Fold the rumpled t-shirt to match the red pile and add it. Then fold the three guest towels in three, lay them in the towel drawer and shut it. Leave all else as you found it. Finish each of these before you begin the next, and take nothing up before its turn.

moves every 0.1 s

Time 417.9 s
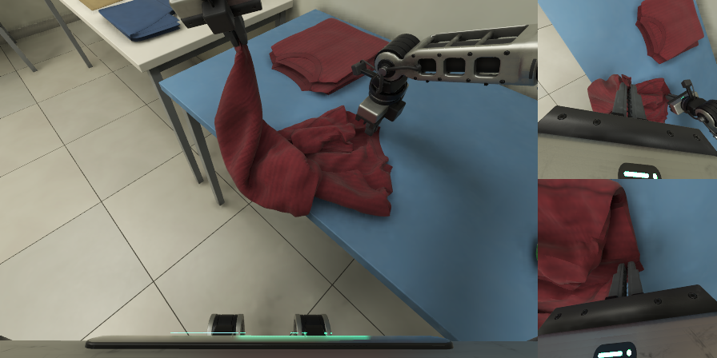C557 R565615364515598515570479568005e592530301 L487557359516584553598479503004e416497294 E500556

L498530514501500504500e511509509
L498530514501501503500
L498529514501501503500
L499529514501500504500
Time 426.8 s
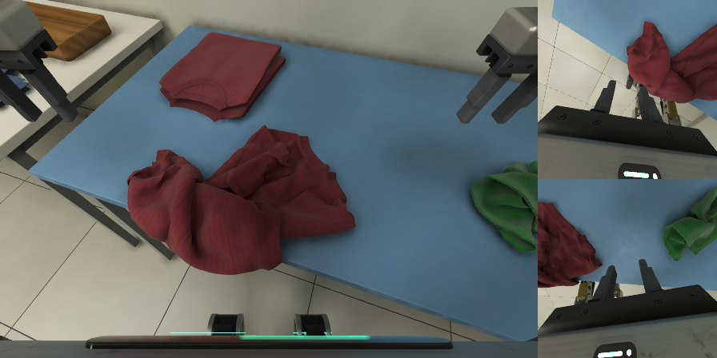C557 R576561317500600500600500501040e624512264 L426559312500600500600500502040e379507258 E500556

B500500435
B500500440
B500500447
B500500454
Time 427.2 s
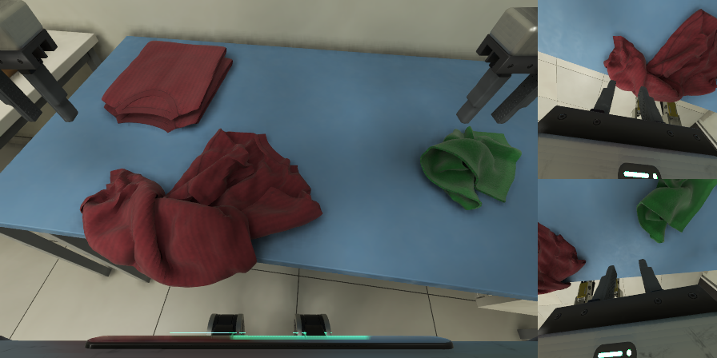C557 R576561317500600500600500501040e624512264 L426559312499600500600501502040e379507258 E500556

L499500499 B500500461
R499500501 B500500468
B500500477
B500500486
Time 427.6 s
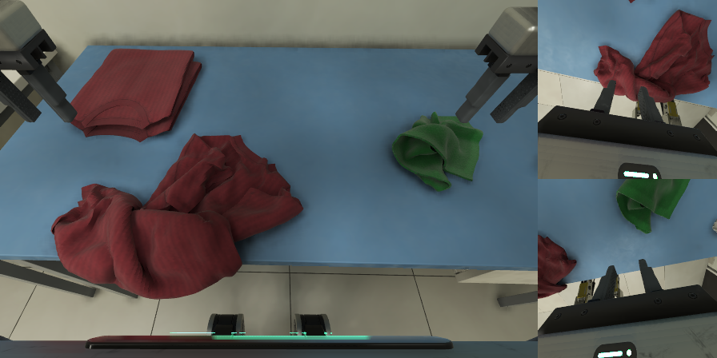C557 R575561317500600500600500501040e624511264 L425559312500600500600500502040e379507257 E500556

R499500500500499500500 L499500500 B500500494
hold
hold
hold
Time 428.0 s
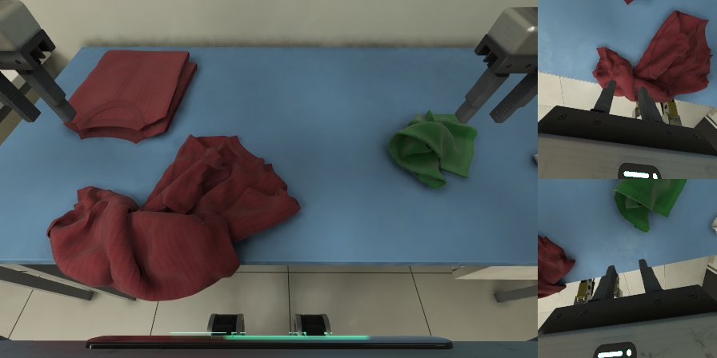C557 R575561317500600500600500502040e624511264 L425559312500600500600500502040e379507257 E500556

hold
R482509498501502500500 L507509508503502499500
R464518495503503500500 L514519516506505499500
R458521494503503499500 L517523520507506499500
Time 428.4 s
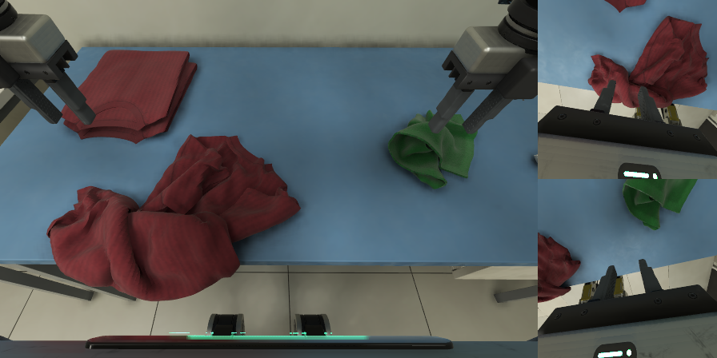C557 R565566316500600503600500499040e622511268 L429564317500600506600500497040e380507260 E500556

R459520494503503500500 L517522519507506499500
R459520494503504500500e482492526 L517522519507506499500
R459520494504504500500e478492528 L517522519508506498500
R459520495504503500500e475495530 L517521519508505498500
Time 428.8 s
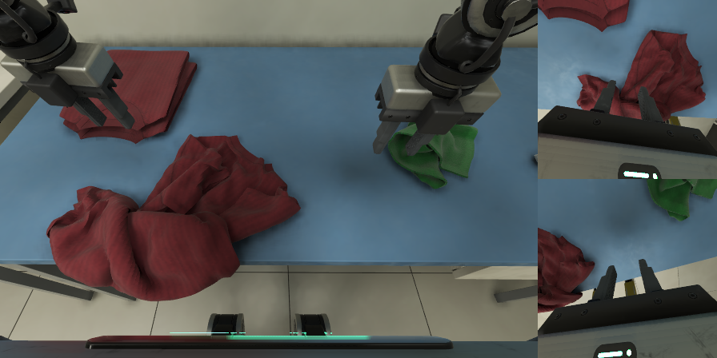C557 R547575313502600508600499494040e613507280 L437574326503599516599499488040e383508267 E500556

R459520494503503500500e471498532 L517521519507505499500
R460520494503504500500e466499532 L517521519507506499500
R459520495503504501500e464501530 L517522519508506498500
R459520495503503501500e460504529 L516521519508506498500
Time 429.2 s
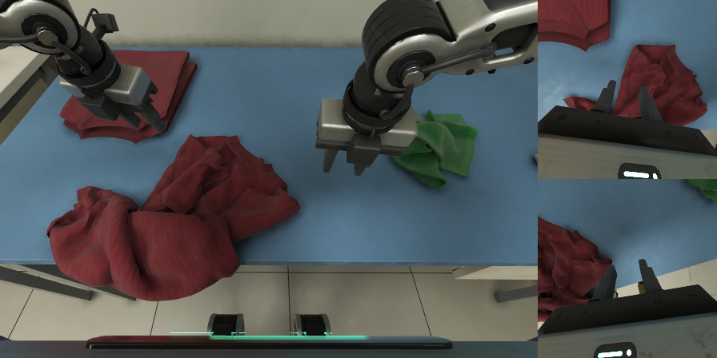C557 R529584310502599512599499488040e598507294 L444584334507596527598499479040e387510274 E500556

R459520494503503500500e458505527 L517521519507506499500
R459520494504504500500 L517521519507505499500
R462520495504504500500 L516521517507505498500
R473522496503503500500 L511522511506505498500
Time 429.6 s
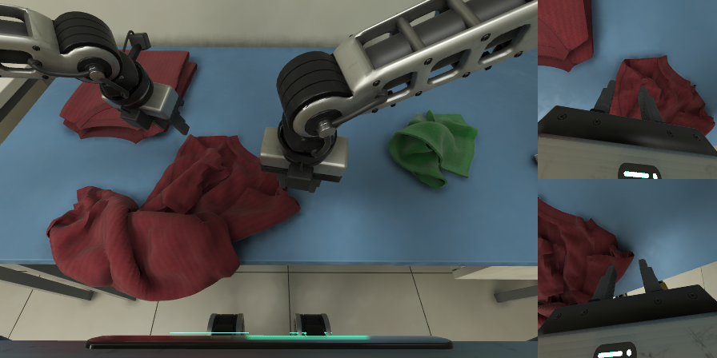C557 R511593307504598517599499483040e577510304 L451593342511593535596500471040e392514282 E500556

R486524497502502500500 L506524505505504499500
R491525498502502500500 L504524503504503499500
R492523498502502500500 L503523503503503499500e500517503
R495514499 L501514501502502499500e498513500
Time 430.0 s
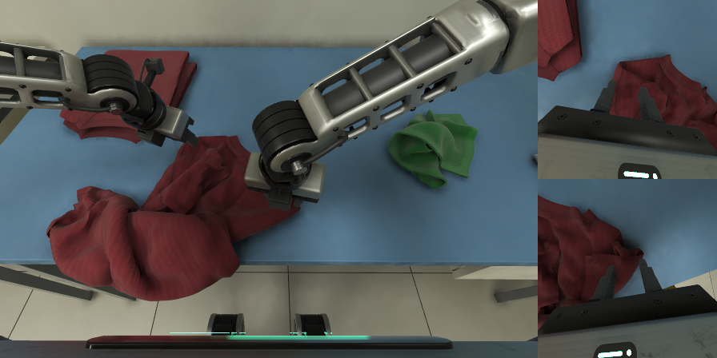C557 R507604306505598520598499480040e569518308 L453604343514591539594500466040e393521284 E500556

L500504500
hold
hold
R500507502 L502507505
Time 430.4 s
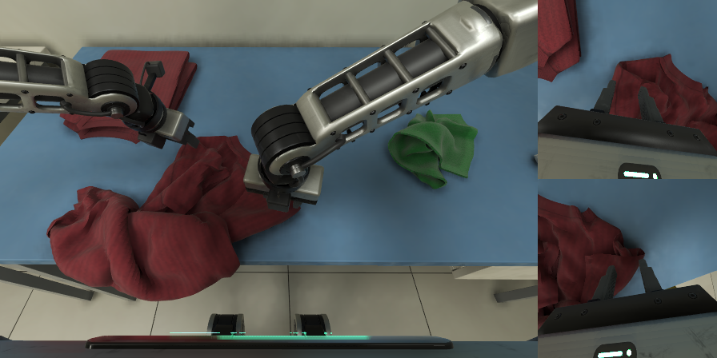C557 R507605306504598520598500480040e568518308 L453604344514591540594500466040e392522284 E500556

R500514504 L504514509
R501517504 L504517511
R500516504 L504516510
R500516504 L505516510
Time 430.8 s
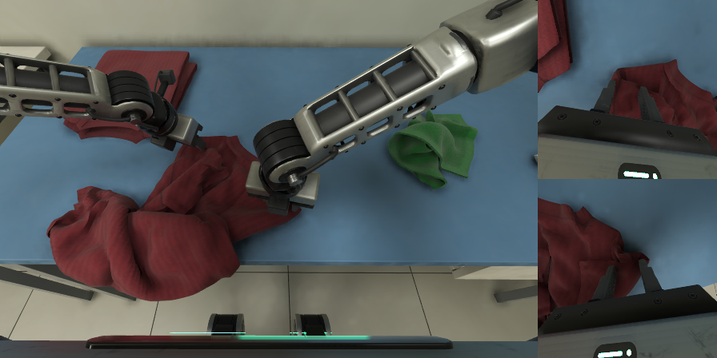C557 R507612308505598520598500480040e567523309 L455611349514591540594500466040e396526288 E500556

R500515504e496507501 L504515510
R500509503 L503509506
hold
hold
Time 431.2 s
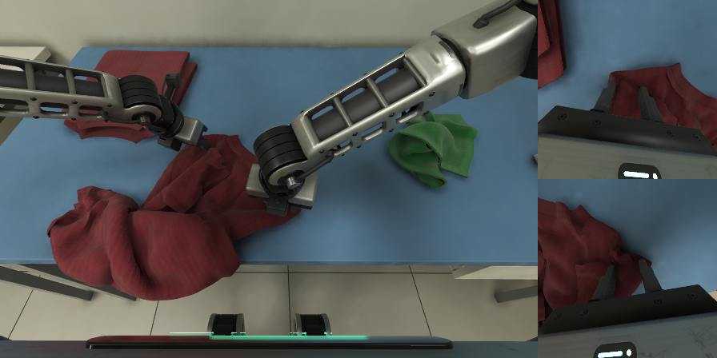C557 R507614309505598520598500480040e566524309 L456614351514590540594500466040e399528291 E500556

R501503500500500500490 L500503500500500500490
R501503500500500500490 L499503500500500500490
hold
hold
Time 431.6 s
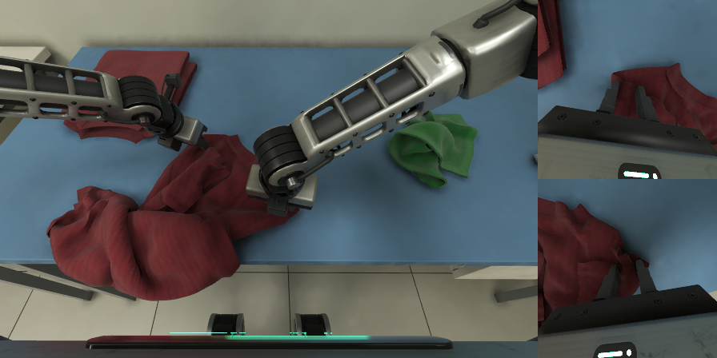C557 R507614309505598520598500480030e566524309 L456614351515590541594500466030e398528290 E500556

R501503500500500500493 L499503499499500501493
hold
hold
R500503500500500500490 L499503500499500500490
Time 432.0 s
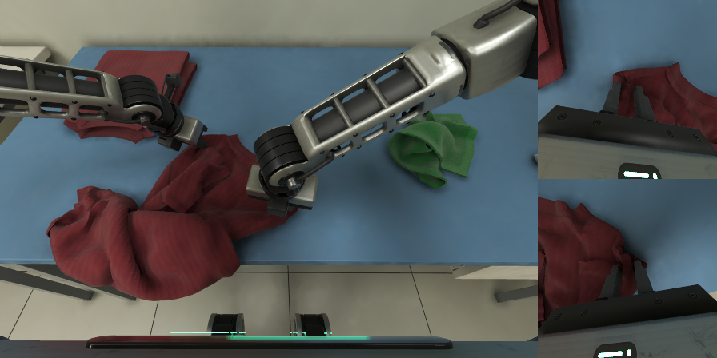C557 R507614309504598520598500480016e566524309 L456614351514590540594500466015e399528291 E500556

R500503500500500500490 L499503500499500500490
hold
R501503500
R501503500500500500492 L499503499500500500494
hold
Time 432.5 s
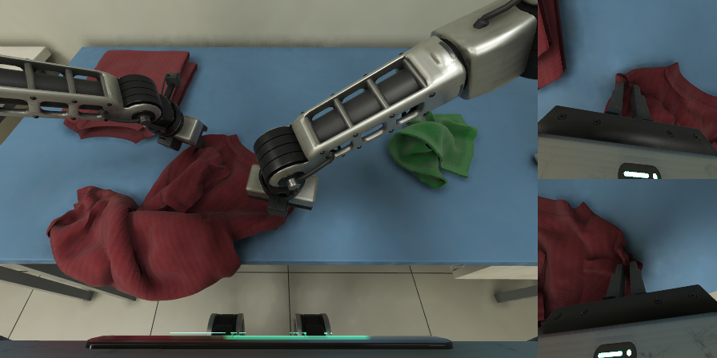C557 R507614309504598521598500480010e566524309 L456614351515590540594500466013e398528290 E500556

hold
hold
R501503500499500500497 L499502500499500501497
R501502500499500500497
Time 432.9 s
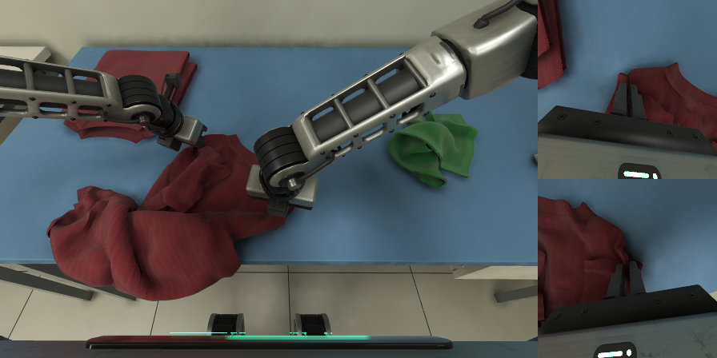C557 R507614309504598521598500480010e566524309 L456614351515590540594500466005e399528290 E500556

R501502500500500500495
R501501500 L499501499
hold
L500501500500499500490
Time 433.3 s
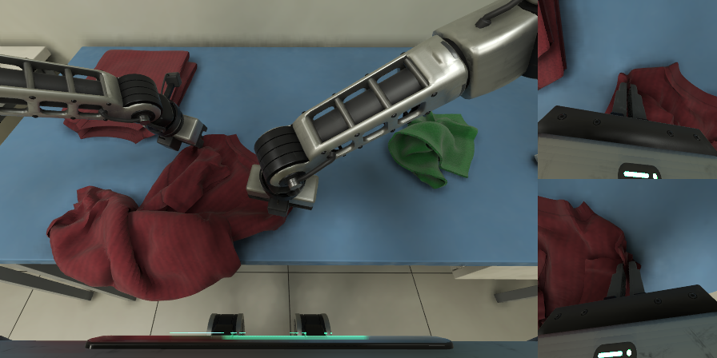C557 R507614309504598521598500480008e566524309 L456614351514591540594500466005e399528290 E500556

hold
hold
hold
R504489503 L499488497500499500500
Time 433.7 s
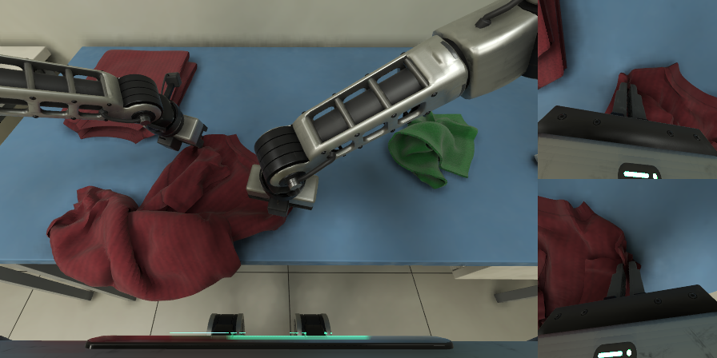C557 R507614309504598520598500480008e566524309 L456613350514591540594500467004e399528290 E500556

R507476506500498500500 L498475495500498500500
R508470507 L497469496500497500500e493480493
R508469507500498500500 L497470495500497500500
R508470507499497499500 L497471495500497500500
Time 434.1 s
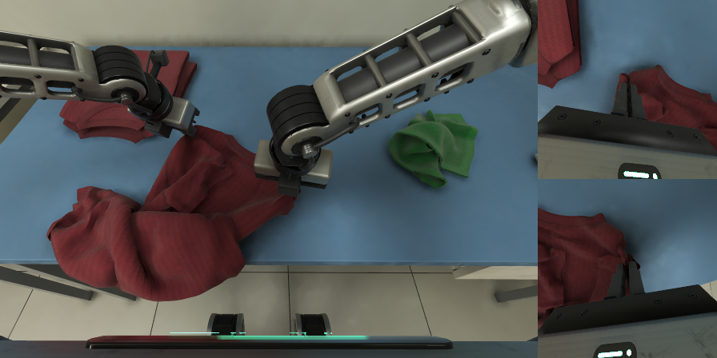C557 R511600312503598521599500483008e573516307 L454600348513590541596500471004e395521287 E500556

R507470507e512479493 L498470495500497500500
R507470507500498500500e512479492 L498470496499497500500
R507473506500498500500 L498473496499498500500
R504484504500498500500 L499484497
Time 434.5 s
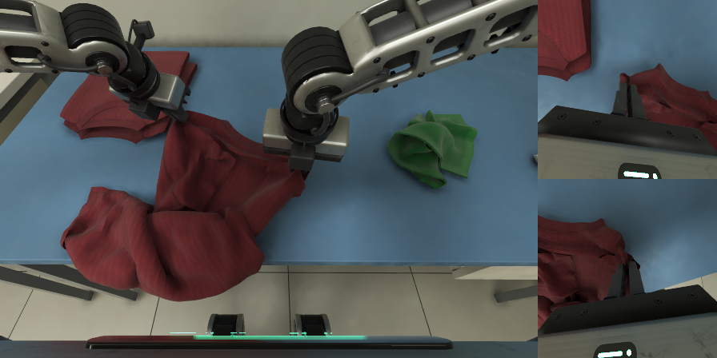C557 R514588315503598521599500486008e578508304 L453588346511591541597500474004e393515283 E500556

R501495502 L500495499
R500500500
hold
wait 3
R499501500
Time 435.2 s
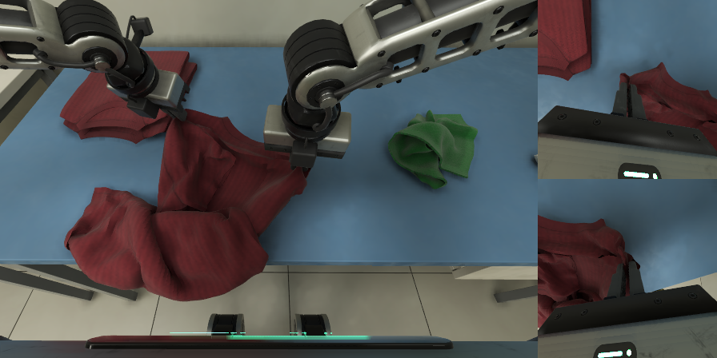C557 R514588315503598521599500487008e579507303 L454587346511591541597500474004e392515283 E500556

hold
hold
hold
hold
R509486505504499500500 L501486497503498500500
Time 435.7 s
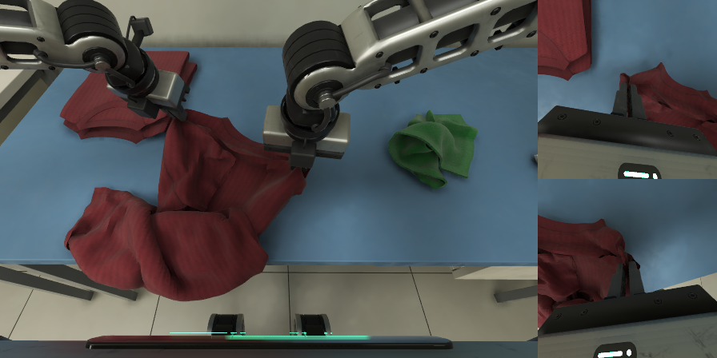C557 R514588315503598521599500487008e579508303 L454587346511591541597500474004e392515283 E500556

R518472510508499499500 L502472494506496500500
R522467512510499499500 L503466492507495499500
R521467512510498499500 L503468493506496499500
R520467512510498498500 L503469493506496499500e496487491
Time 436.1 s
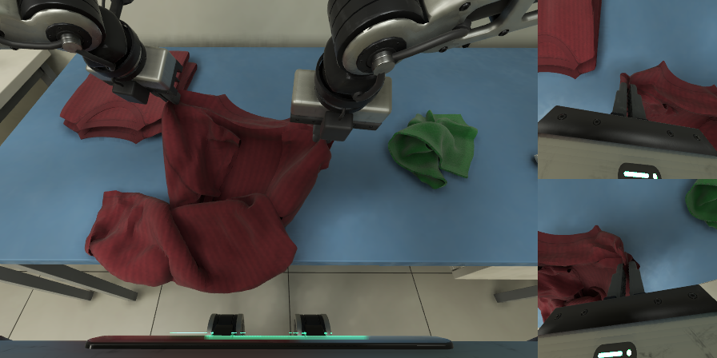C557 R523573321503593536599501490008e589501296 L455572343509586551598501481004e390511279 E500556

R521468512510498498500 L502468493506496499500
R521468512509498499500e521487479 L502468493506496499500
R521468512509498499500e521488477 L503469493506495499500
R521468512510498498500 L503468493506495499500
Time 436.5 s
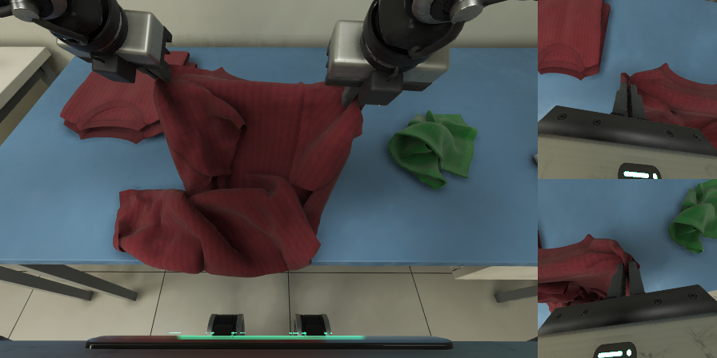C557 R532559326503587549600501493008e599495287 L456558339507580559599501488004e389506275 E500556

R521467512510499498500 L503468492506496499500
R520467512510499499500 L502468492506496499500
R519467511510498499500 L501468494506496499500e501486492
R514467508509499499500 L501467496507497500500
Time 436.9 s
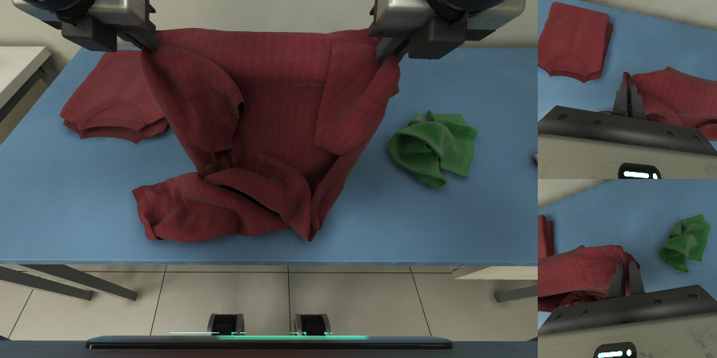C557 R540544331502578562600501496008e607494278 L457543336505574567600500493004e388501271 E500556

R507465505509499499500 L501465498507498500500
R503464504509499499500e503490487 L500465499507498500500
R503464503509500499500 L499464500508498500500
R503464502509500499500 L499464500508498500500
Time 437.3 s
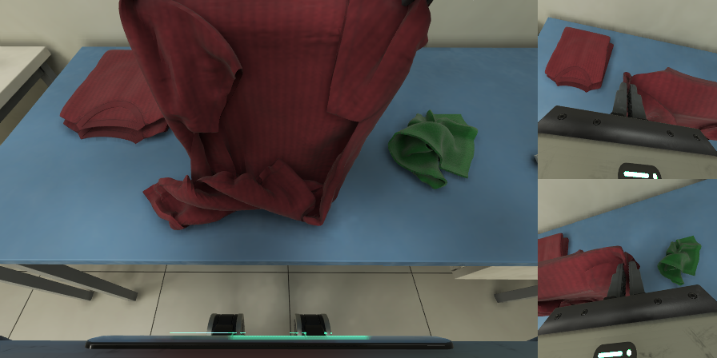C557 R542528333502569572600500497008e610490272 L458527336503565576600500495004e389496268 E500556

R503465503509499499500 L500465500507498500500
R503465504509499499500 L500464500507498500500e503487493
R503464503509500500500 L500464500508498500500e503487492
R502463502509500500500 L499464500508498500500e503489494
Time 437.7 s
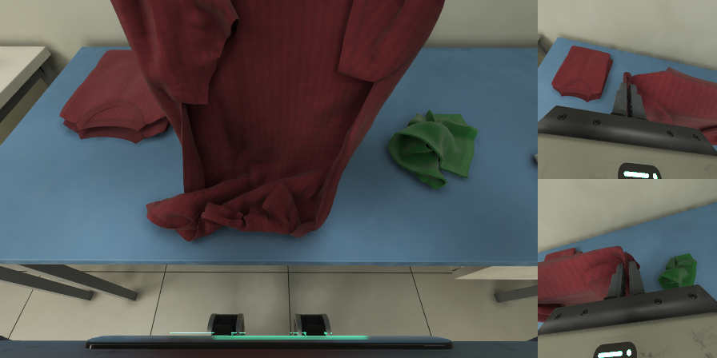C557 R543512334500559581600501499008e611488268 L458512335502556583600500498004e390491266 E500556

R503464503509499499500 L499464500507498500500e504490495
R503464504510499499500 L500464500507498500500e505489495
R503466503509500499500 L500466499507498500500
R502479501505500500500 L499479500505498501500
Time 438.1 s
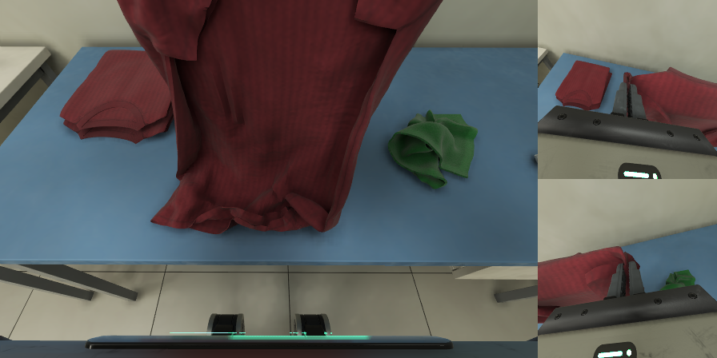C557 R544497335499547588600500501008e611486265 L459497335500548588600500500004e392487263 E500556

R501493501 L498494501502499501500
hold
hold
R501501500
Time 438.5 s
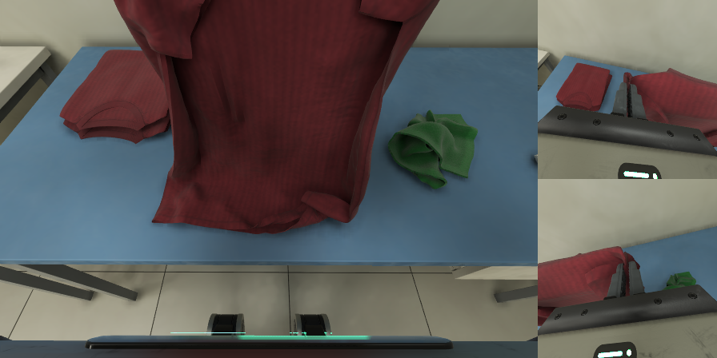C557 R544496335499547588600500501008e611486265 L459496335500547588600500500004e392486263 E500556

B497500500
B489500500
B478500500
B466500500
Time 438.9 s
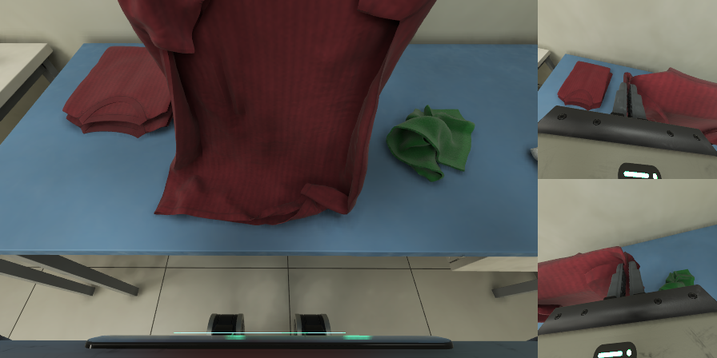C557 R544496335499547588600500501008e611486266 L459496335500547588600500500004e392486265 E500556

B456500501
B448500501
B442500500
B438500500
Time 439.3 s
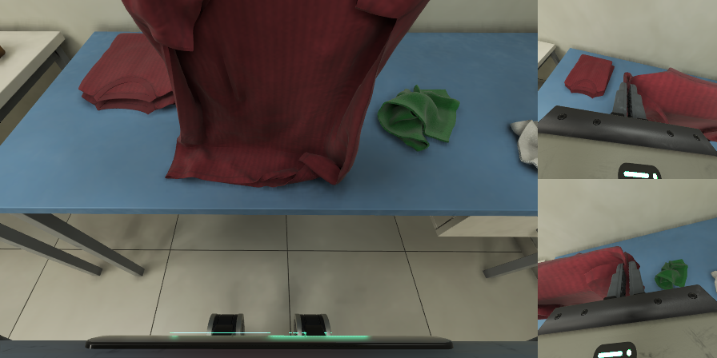C557 R544496335499547588600500501008e611486268 L459496335500547588600500500004e392486267 E500556

B437500500
B438500500
B441500500
B446500501
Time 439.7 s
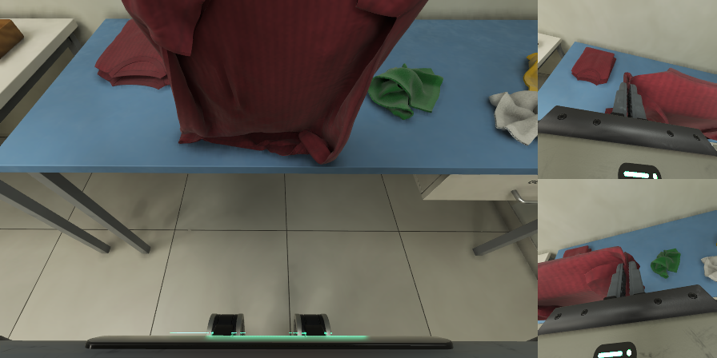C557 R544496335499547588600500501008e611486268 L459496335500547588600500500004e392486266 E500556

B454500501
B464500500
B474500500
B485500500
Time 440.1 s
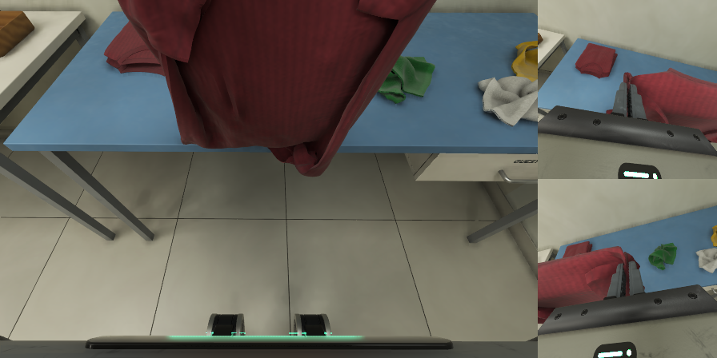C557 R544496335499547588600500501008e611486266 L459496335500547589600500500004e392486264 E500556

hold
hold
R500501502500500500500 L500501502500500500500 B500500500
E500494
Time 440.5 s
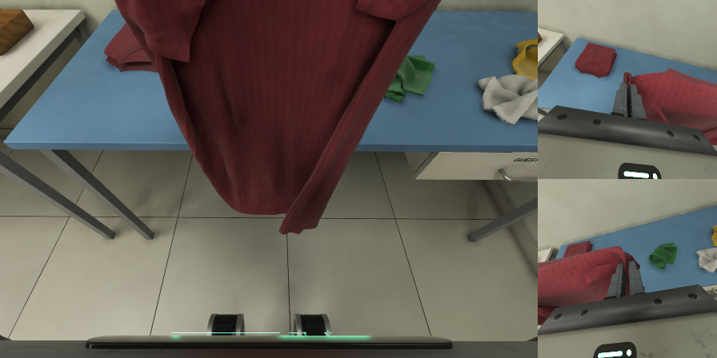C557 R544496335498547588600500502008e611486265 L459496335501547589600500500004e392486263 E500556

E500475
E500449
E500432
E500437
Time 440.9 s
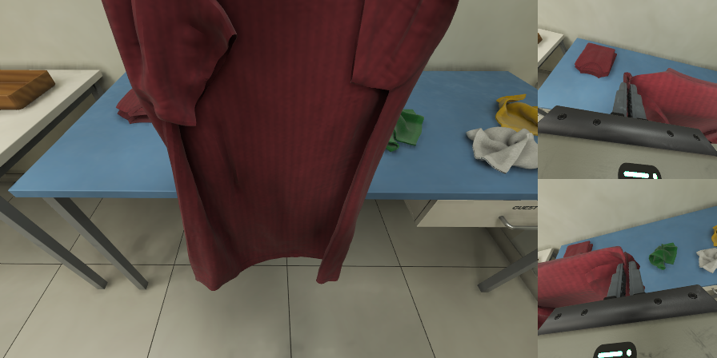C545 R543500332498546589600500502008e611491262 L459500332500546589600500500004e392491260 E500544

E500459
hold
hold
hold
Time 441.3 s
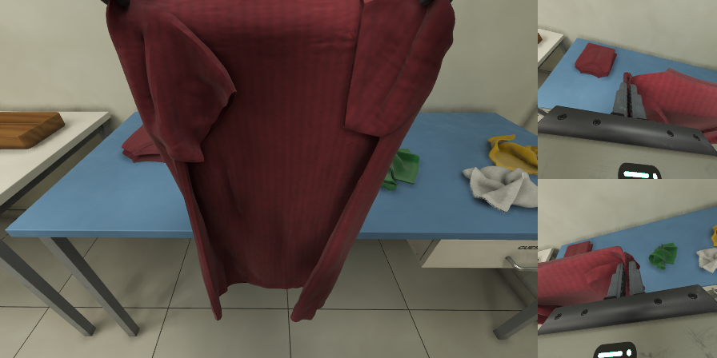C539 R543502331498546589600500502008e612493261 L459502331500546589600500500004e392493259 E500538

hold
hold
hold
hold
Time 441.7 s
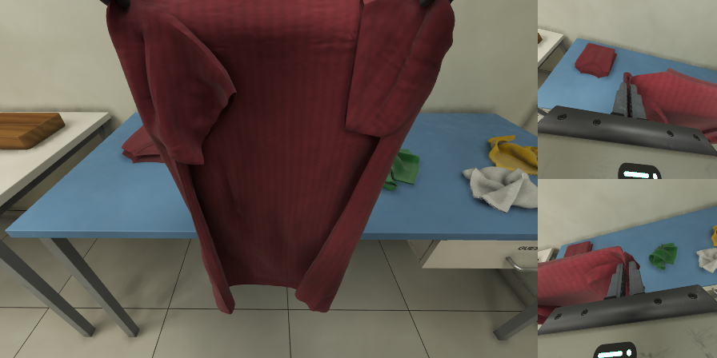C539 R543502331498546589600500502008e612493261 L459502331500546589600500500004e392493259 E500538

hold
R501504500e500503500 L499504501e500503500
R501511500e500510500 L499511501e500510500
R501518501e499517501 L499518500e500517500
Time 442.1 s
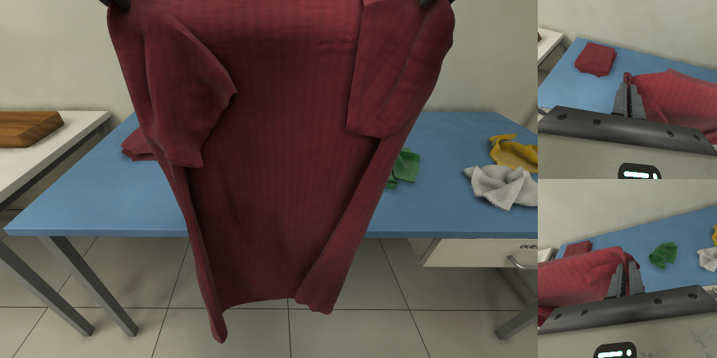C539 R543503331498546589600500502008e612492261 L459503331500546589600500500004e392492259 E500538

R501524501e500521501 L499524501e500521501
R501527501e500522501 L498526501e499522501
R501524501e500521501 L498523501e499521501
R500520500e499519501 L499520501e500520501
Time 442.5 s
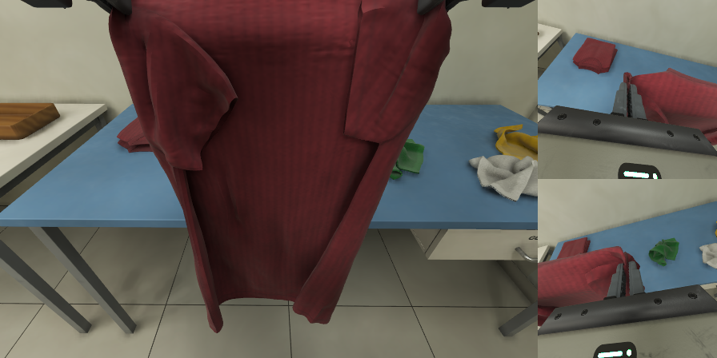C539 R544504332498546589600500502008e612492262 L459504331500546589600500500004e391493259 E500538

R500520500e499519500 L499521501e500520501
R501520500e499519500 L499520501e501520500
R501521500e500520500 L499520501e500520500
R501521500e500520501 L499521501e500520500
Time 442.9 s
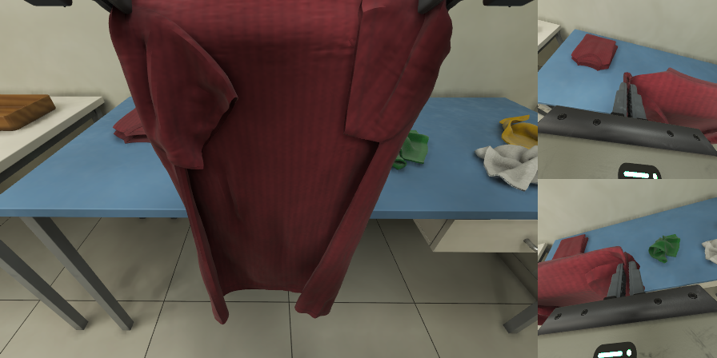C539 R544504331498546589600500502008e612492261 L459504331500546589600500500004e392492259 E500538

R500519501e499519501 L499520501e500519500
R500514501e498517500 L498515501e501518499
R501507500e498510499 Le501511499
R501502500 L499501500
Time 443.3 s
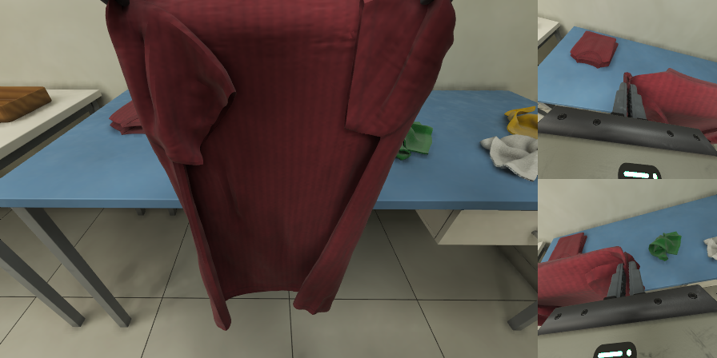C539 R544502331498546589600500502008e612493261 L459502331500546589600500500004e392493259 E500538

hold
hold
hold
hold
